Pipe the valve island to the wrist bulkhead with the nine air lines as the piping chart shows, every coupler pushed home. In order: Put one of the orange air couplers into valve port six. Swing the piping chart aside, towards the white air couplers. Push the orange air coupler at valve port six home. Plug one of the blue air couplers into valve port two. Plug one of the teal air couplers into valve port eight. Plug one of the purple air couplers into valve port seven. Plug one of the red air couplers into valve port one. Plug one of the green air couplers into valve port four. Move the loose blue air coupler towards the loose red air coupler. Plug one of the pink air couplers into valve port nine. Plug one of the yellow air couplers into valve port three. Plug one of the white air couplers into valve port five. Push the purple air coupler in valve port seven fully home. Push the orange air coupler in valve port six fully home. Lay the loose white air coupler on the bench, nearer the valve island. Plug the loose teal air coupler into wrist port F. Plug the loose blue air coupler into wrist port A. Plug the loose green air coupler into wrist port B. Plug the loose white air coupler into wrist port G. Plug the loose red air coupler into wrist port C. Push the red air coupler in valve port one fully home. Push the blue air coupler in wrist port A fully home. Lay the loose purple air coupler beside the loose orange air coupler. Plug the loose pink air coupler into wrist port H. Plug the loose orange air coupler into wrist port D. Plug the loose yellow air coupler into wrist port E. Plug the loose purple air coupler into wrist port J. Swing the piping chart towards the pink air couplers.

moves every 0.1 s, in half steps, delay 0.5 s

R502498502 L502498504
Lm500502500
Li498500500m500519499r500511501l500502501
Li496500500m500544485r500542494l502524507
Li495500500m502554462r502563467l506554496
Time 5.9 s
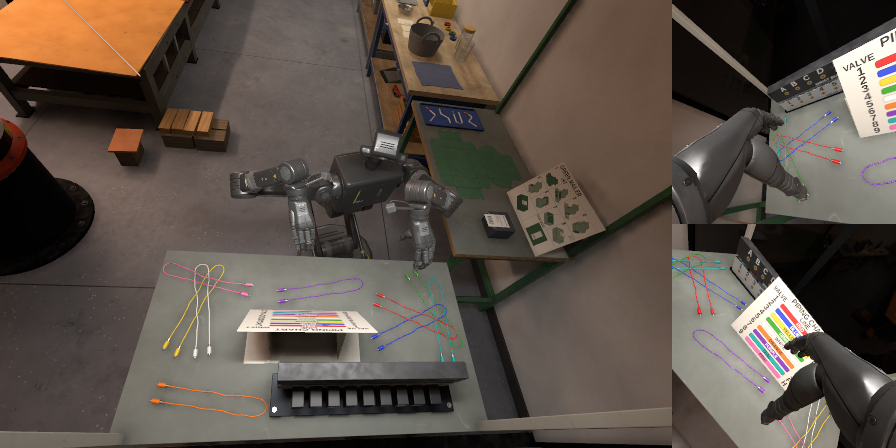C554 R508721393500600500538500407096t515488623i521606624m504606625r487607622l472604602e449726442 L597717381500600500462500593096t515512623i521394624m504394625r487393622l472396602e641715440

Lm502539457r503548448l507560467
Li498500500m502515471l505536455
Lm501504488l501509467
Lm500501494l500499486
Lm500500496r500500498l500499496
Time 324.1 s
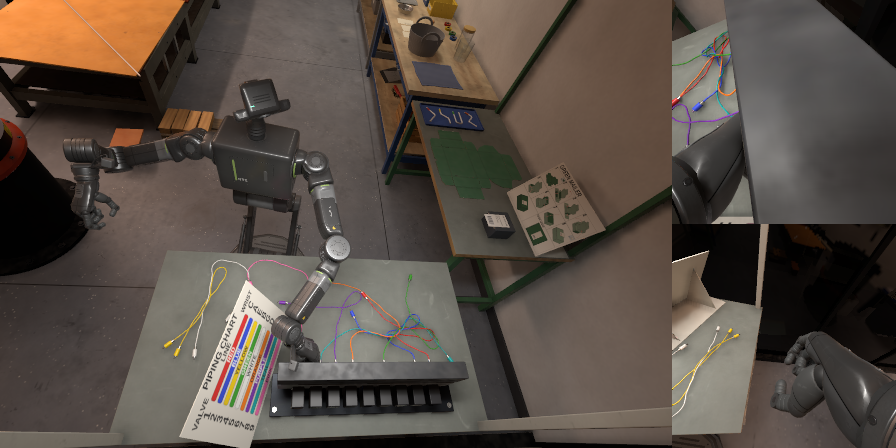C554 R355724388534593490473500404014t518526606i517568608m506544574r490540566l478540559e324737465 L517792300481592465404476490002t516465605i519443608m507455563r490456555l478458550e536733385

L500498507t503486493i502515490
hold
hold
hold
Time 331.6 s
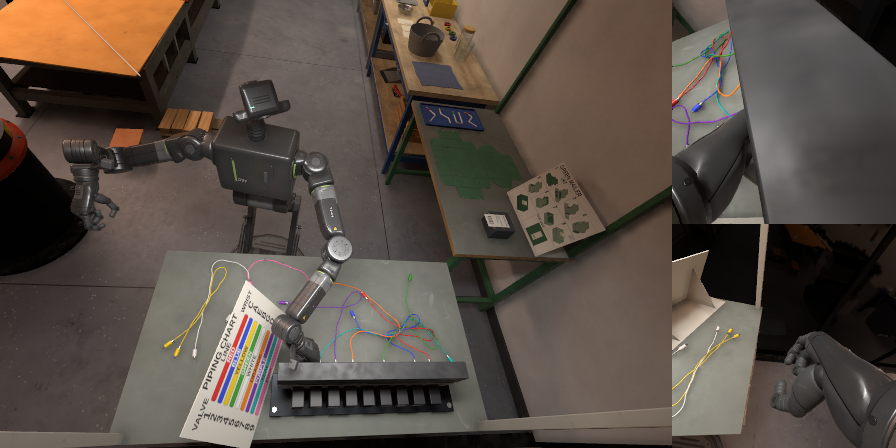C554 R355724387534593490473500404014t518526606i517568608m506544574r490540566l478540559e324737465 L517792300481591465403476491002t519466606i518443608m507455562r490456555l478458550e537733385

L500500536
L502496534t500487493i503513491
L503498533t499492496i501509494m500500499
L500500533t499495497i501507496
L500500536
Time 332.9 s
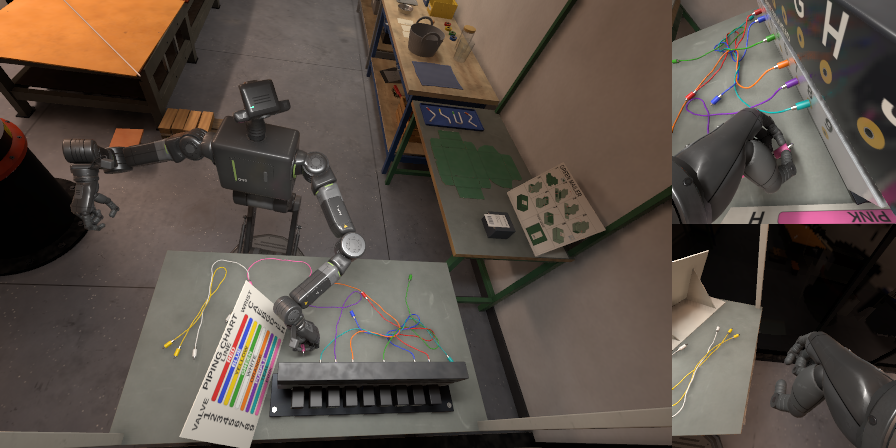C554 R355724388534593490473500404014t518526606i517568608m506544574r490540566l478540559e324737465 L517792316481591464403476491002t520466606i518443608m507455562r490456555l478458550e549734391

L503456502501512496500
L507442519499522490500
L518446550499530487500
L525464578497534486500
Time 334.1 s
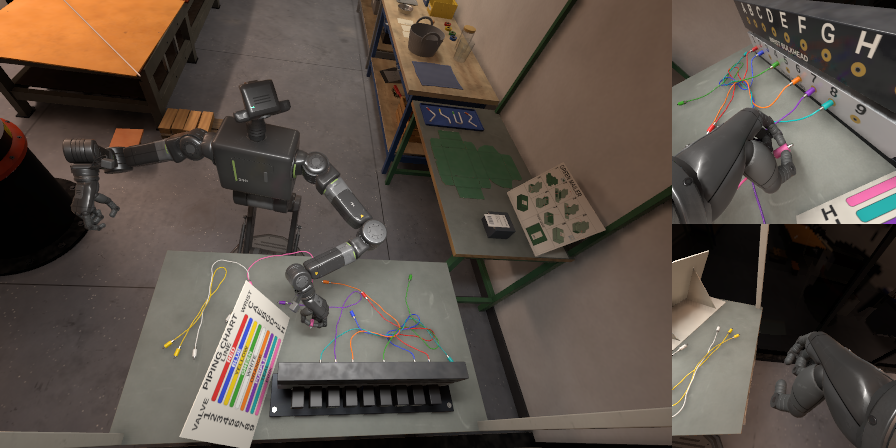C554 R356724388534593490473500404014t518526606i517568608m506544574r490540566l478540559e324737465 L523782336483593468403491524002t520466606i518443608m507455563r490456555l478458550e568728402

L500540500i503511493
L500528500t499494497i501507496m500500499
L500518500
L500510500t502494497
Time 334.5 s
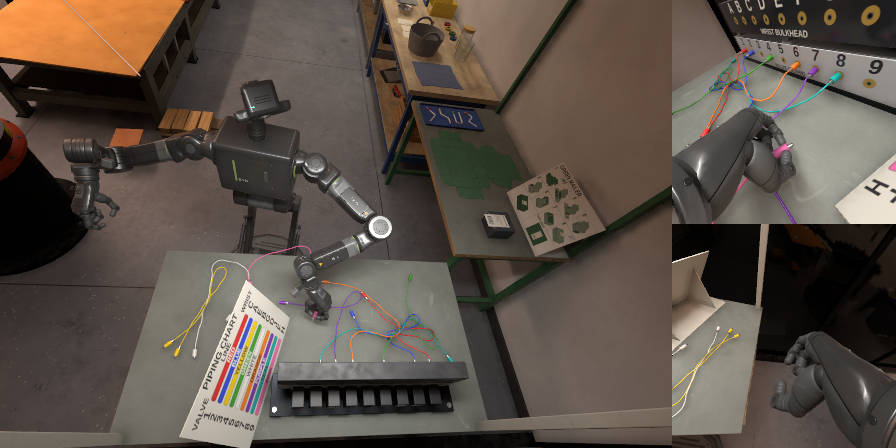C554 R356724388534593490473500404014t518526606i517568608m506544574r490540566l478540559e324737465 L526795346484593468409499542002t519466606i519443608m507455563r490456555l478458550e575731411

hold
hold
L502500501
hold
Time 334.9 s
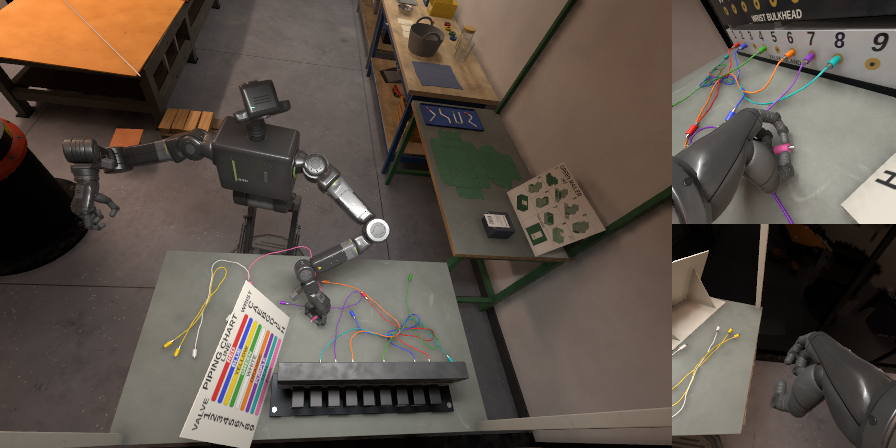C554 R355724388534593490473500404014t518526606i517568608m506544574r490540566l478540559e324737465 L526802345484594468410500544002t517466607i522443608m507455562r490456555l478458550e574734411

Lt500495498i501505497
Lt500498499i500502499
Lt500501500i500499500
Lt500502500i500499500
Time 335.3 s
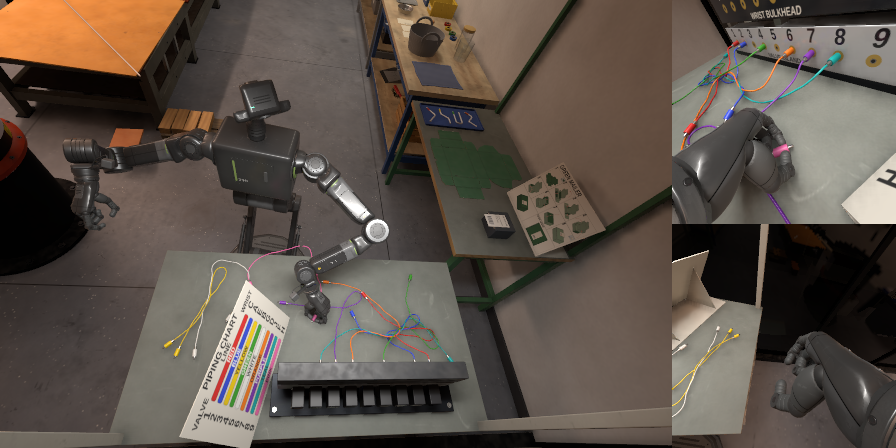C554 R356724388534593490473500404014t518526606i517568608m506544574r490540566l478540559e324737465 L526803346484594468410499544002t518466606i518443608m507455562r490456555l478458550e574735411

Lt500503501i500498500
Lt500503500i500498500
Lt500506500i499493500m500501502r500501501l500501501
Lt499506501i499492500m500501506r500503503l500501503
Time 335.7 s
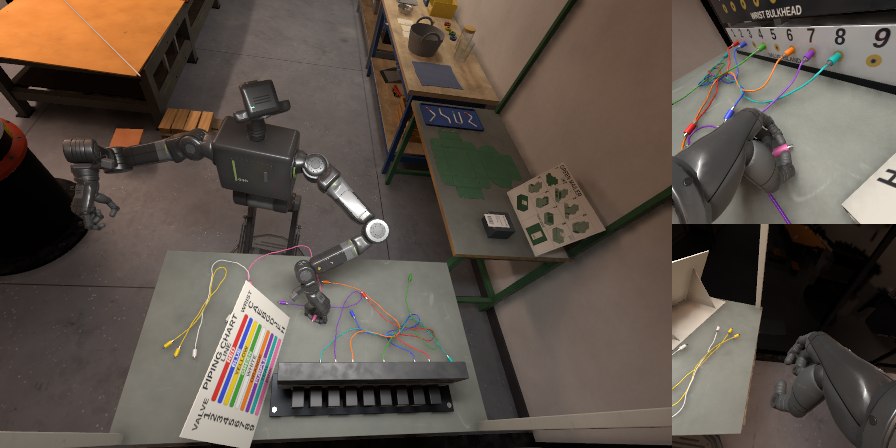C554 R355724388534593490473500404014t518526606i517568608m506544574r490540566l478540559e324737465 L526803346484594468410499544003t518466606i518443608m507455562r490456555l478458550e574735411

Lt499503500m500500507r500501505l501503504
Lm500500506r500501504l501501505
Lm500500506r500501506
Ll501500502
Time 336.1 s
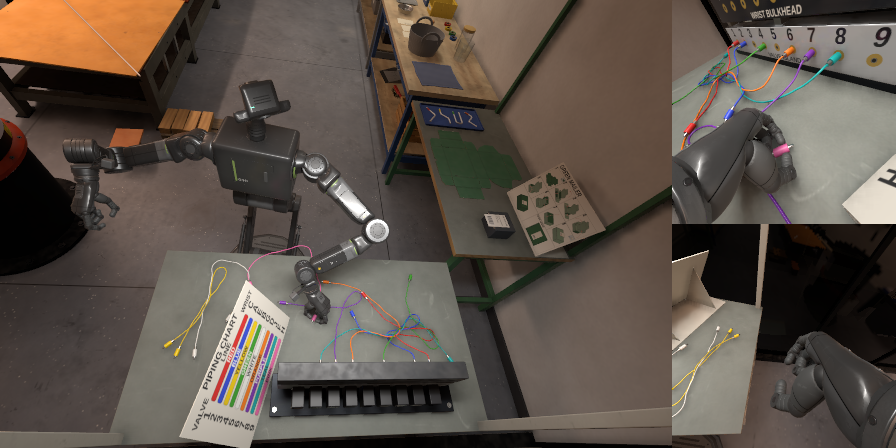C554 R356724388534593490473500404014t518526606i517568608m506544574r490540566l478540559e324737465 L526804346484594469410499543008t518470607i518440608m507455562r490456555l478458550e574735411

Lm500500503r500501504l500500502
L500492500l500500502
L502484501
L507464512l500500501e513480509
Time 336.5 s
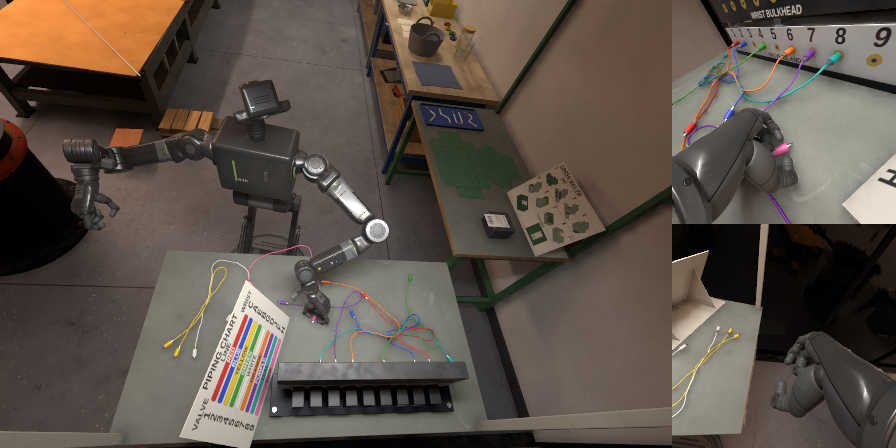C554 R356724388534593490473500404014t518526606i517568608m506544574r490540566l478540559e324737465 L526804346484594468410499543015t518474607i517433608m507456570r490459561l478461556e574735411

L511450524498502499500l501500501e522470517
L516450534
L518462538
L514480526
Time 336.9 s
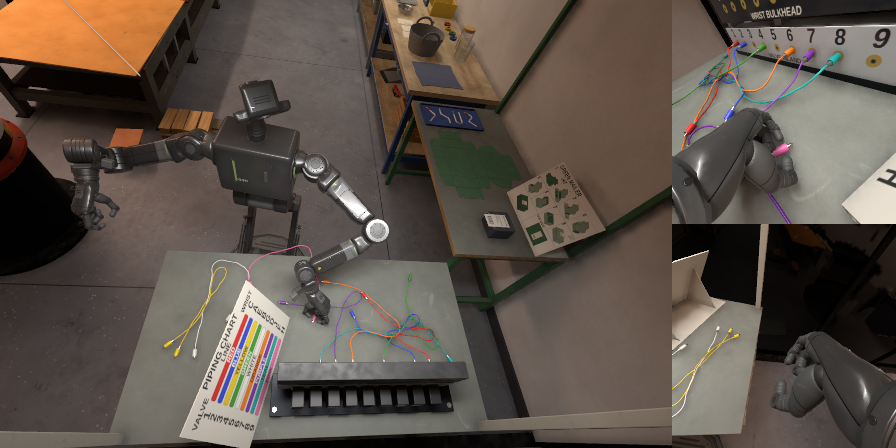C554 R356724388534593490473500404014t518526606i517568608m506544574r490540566l478540559e324737465 L526803346484594468410499543015t517474607i517433608m507456574r490460565l478461558e574735411

hold
L502498501
hold
hold
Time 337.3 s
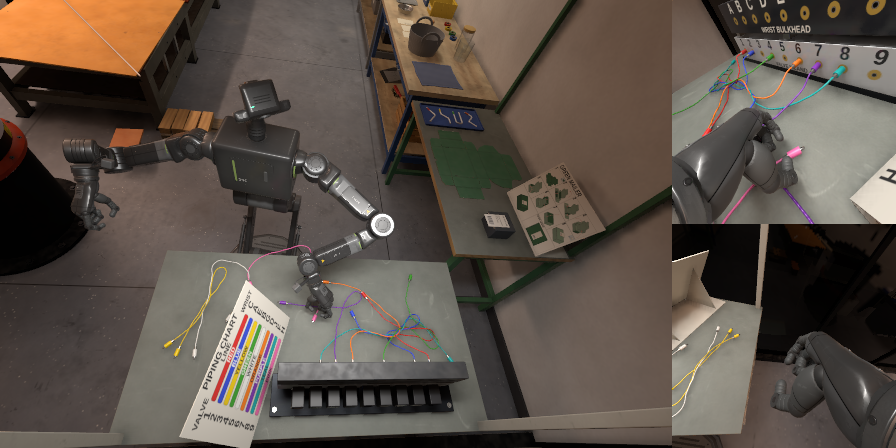C554 R355724388534593490473500404014t518526606i517568608m506544574r490540566l478540559e324737465 L528794350484593468410500544015t517474607i517433608m507456574r490460566l479461559e578730414

L497510491499494502500
L493524481499488502500
L489536476502486501500
L489538476502488501500
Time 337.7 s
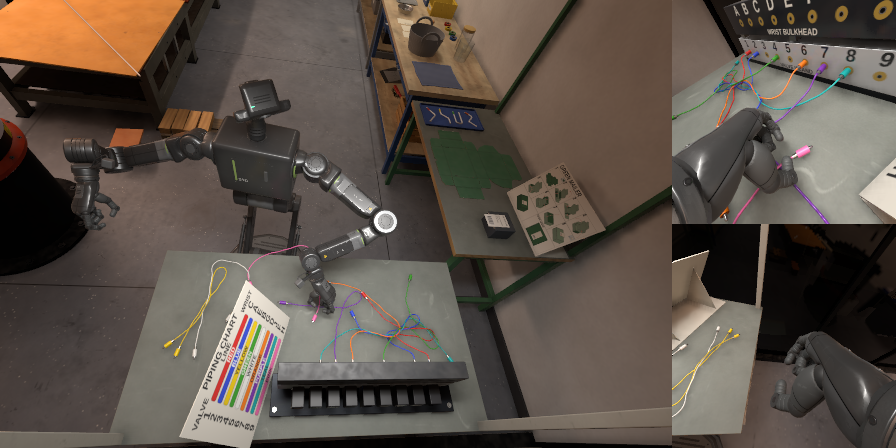C554 R356724388534593490473500404014t518526606i517568608m506544574r490540566l478540559e324737465 L529793353484593468410500544015t517474607i517433608m507456574r490460566l479461559e580729417

L494534484500492500500
L497528493
L500522500
L500514500
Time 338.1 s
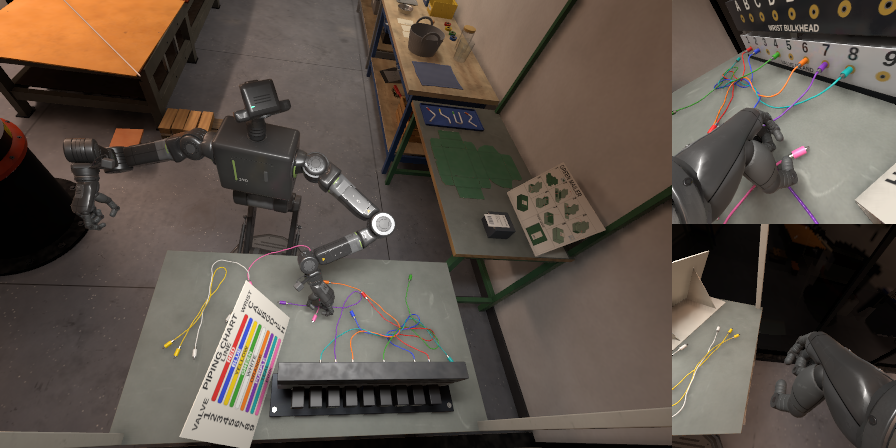C554 R356724388534593490473500404014t518526606i517568608m506544574r490540566l478540559e324737465 L528796351485593467408500540015t517474607i517433608m507456574r490460566l479461559e578730415

L503508499
hold
L502500501
hold
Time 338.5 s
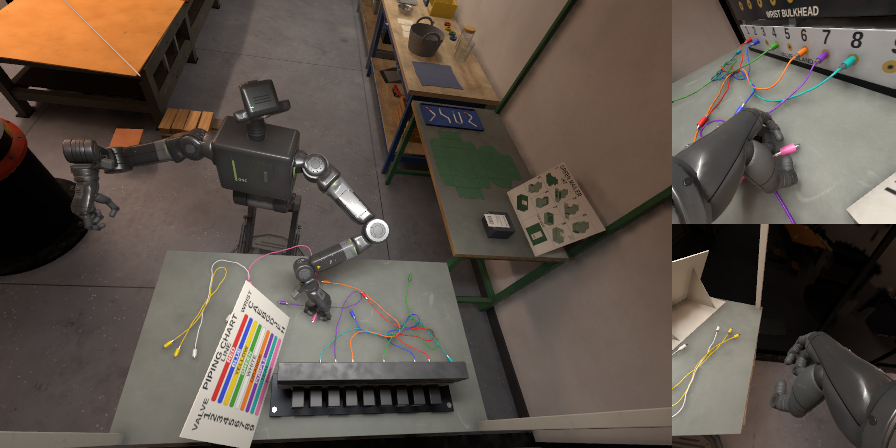C554 R355724388534593490473500404014t518526606i517568608m506544574r490540566l478540559e324737465 L527802348487593467406500535015t517474607i517433608m507456574r490460566l479461559e574735411

hold
hold
Lt500495500i501505500
hold
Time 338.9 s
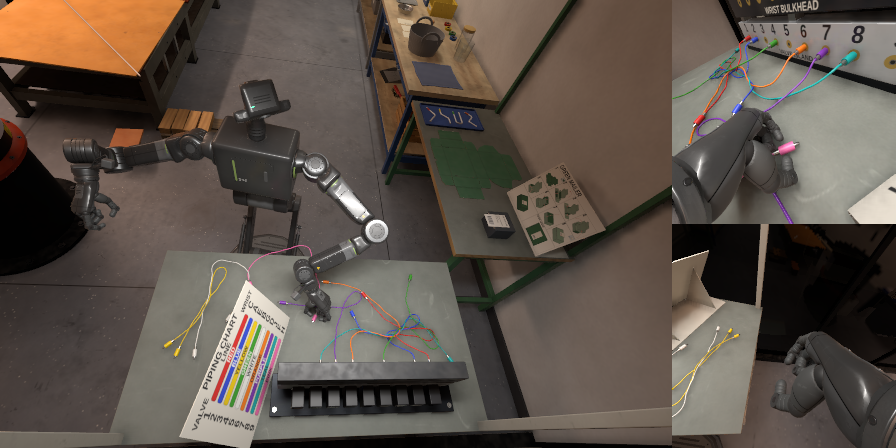C554 R355724388534593490473500404014t518526606i517568608m506544574r490540566l478540559e324737465 L527804348487593466407500535015t518474607i517433608m507456574r490460566l479461559e574736411

L500500500i500505500
Lt500498500i500505500
Lt500498500i500505500
Lt500498500i501505500
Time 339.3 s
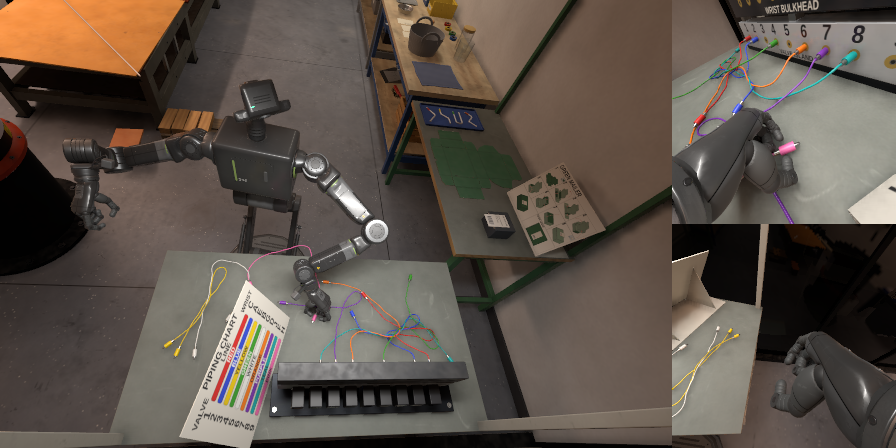C554 R355724388534593490473500404014t518526606i517568608m506544574r490540566l478540559e324737465 L527804348487593466406500535015t518474607i517433608m507456574r490460566l479461559e574736411

Lt500497500i501505500
Lt500498498i501503498
Lt501492495i502508494m500500498r500499498l500500498
Lt501486492i502513491m500500497r500500497
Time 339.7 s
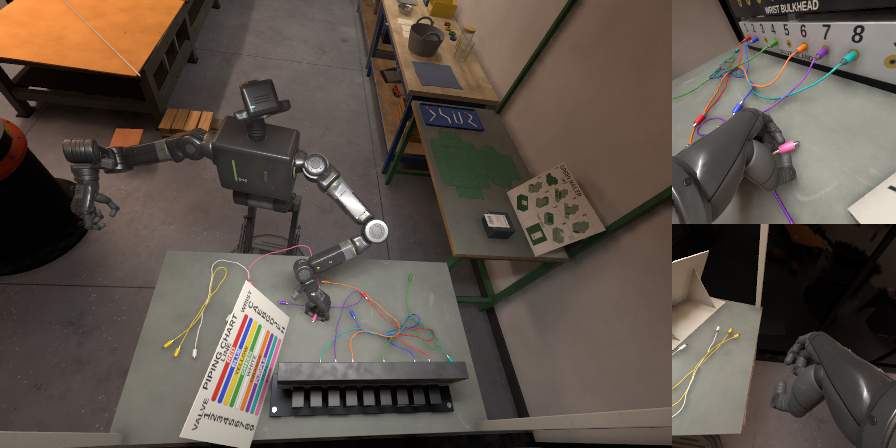C554 R355724388534593490473500404014t518526606i517568608m506544574r490540566l478540559e324737465 L527804348487593466406500535006t518469607i518440608m507456574r490460566l479461559e574736411

L501496498t501490495i501510494m500500497l500500497
L501492498t500496498i499505497m500500497r500500497
L502484501t501496498m500500497r500500497l501499498
L502476501i501506497m500500497r500500497l501499498e506484499
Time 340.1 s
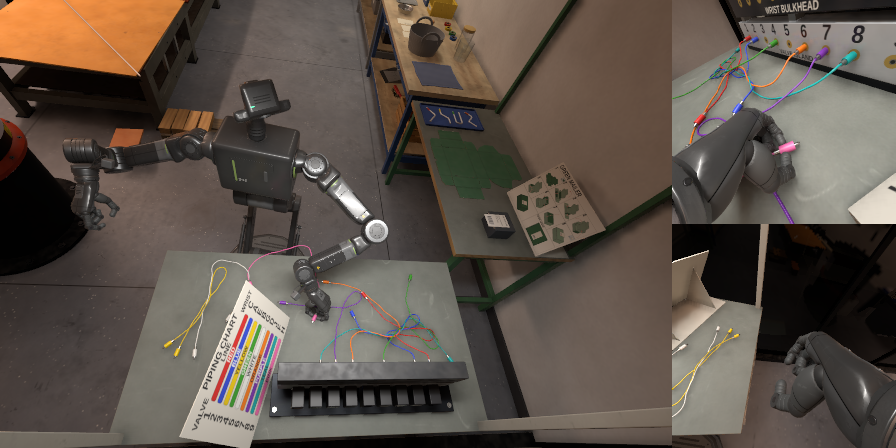C554 R355724388534593490473500404014t518526606i517568608m506544574r490540566l478540559e324737465 L527804348487593466406500535003t518468606i519443608m507456574r490460566l479461559e574736411

L500466500m500500497r499500497l500500498
L501460498
L500464500m500500497r500499498l500500498
hold
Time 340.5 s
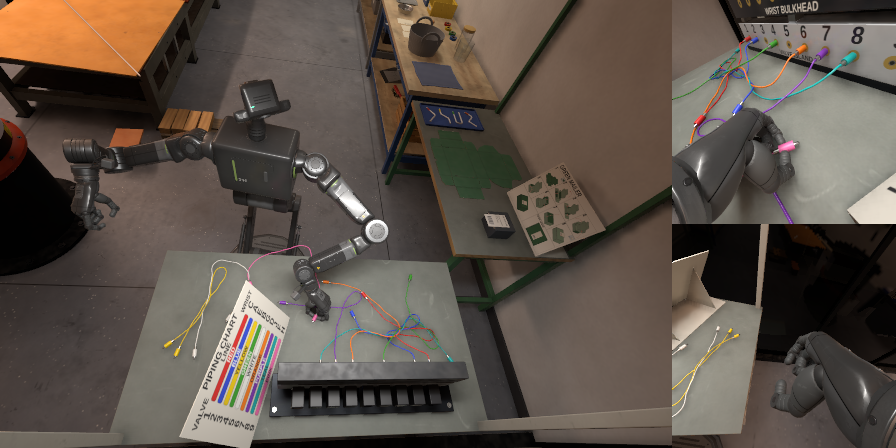C554 R356724388534593490473500404014t518526606i517568608m506544574r490540566l478540559e324737465 L527803348487593466406500535002t518466605i518442607m507456570r491460562l479460556e574736411

Lm500500497r500499498l500499498
hold
hold
Lm500499499r500498499l500499499
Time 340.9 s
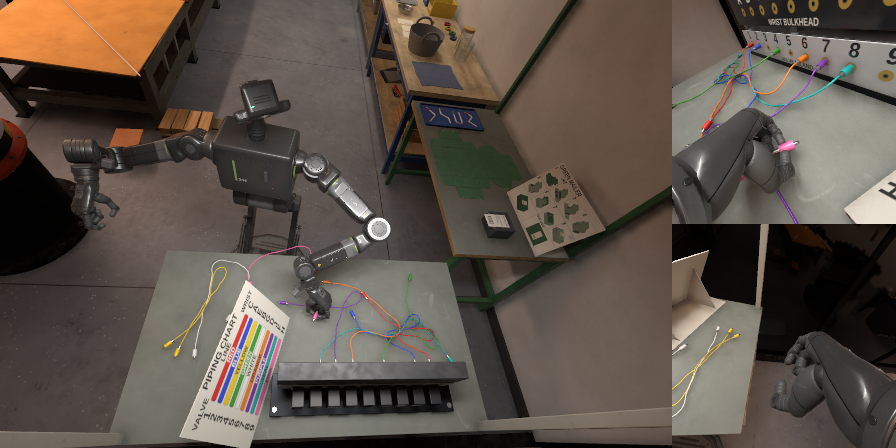C554 R356724388534593490473500404014t518526606i517568608m506544574r490540566l478540559e324737465 L527797348487593466406500535002t518466606i518442608m507456566r490460559l479460553e575733411

L502494501502498501500
L502470501502490504500
L499444497503482509500
L491432480503472514500
L485440461506468516500i501507496r499499500
L473460435505464518500e452494445
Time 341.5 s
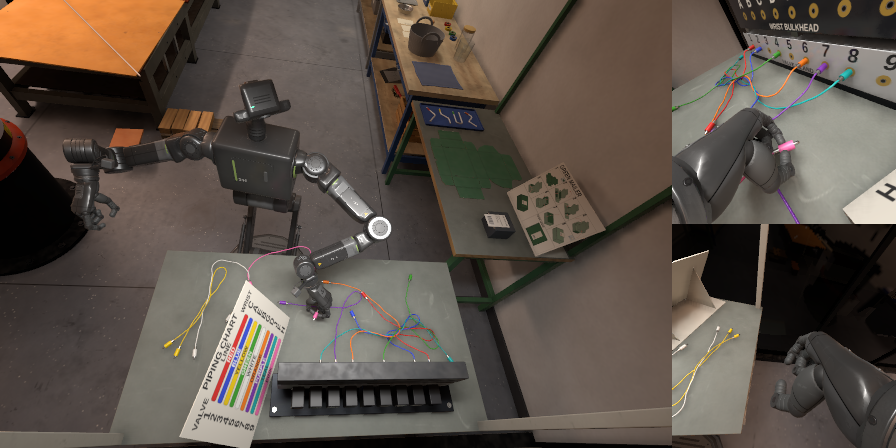C554 R356724388534593490473500404014t518526606i517568608m506544574r490540566l478540559e324737465 L527795348487593466406500535002t518466606i518442608m507456563r490459556l478459551e575732411

L467482414505464518500e439502439
L464500405502468516500t500495497i501508496e427506436
L468510405500472514500t501493497i502510495
L476518413500478512500t501491496i502511494
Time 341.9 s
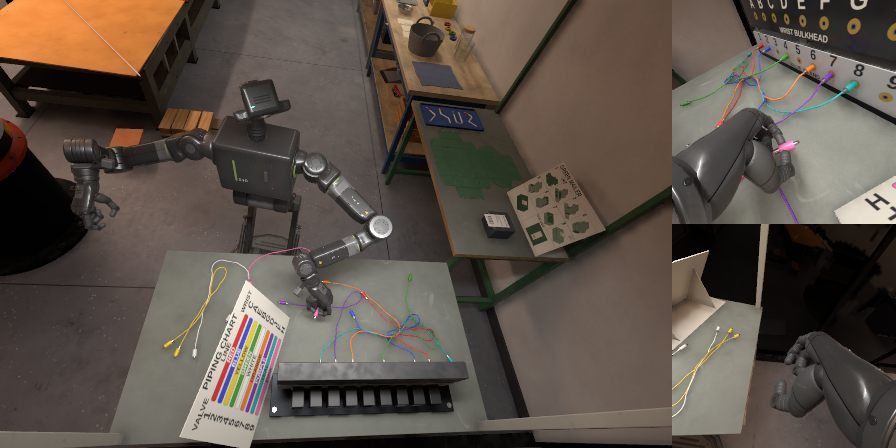C554 R356724388534593490473500404014t518526606i517568608m506544574r490540566l478540559e324737465 L527787347486593467403494525002t518466606i518442608m507455562r490457556l478458551e575730410

L485524421499484509500t501490495i503512493
L495530430t501488494i503513492
L502536442499496502500t501487493i503514491
L504532453t501485492i503516491
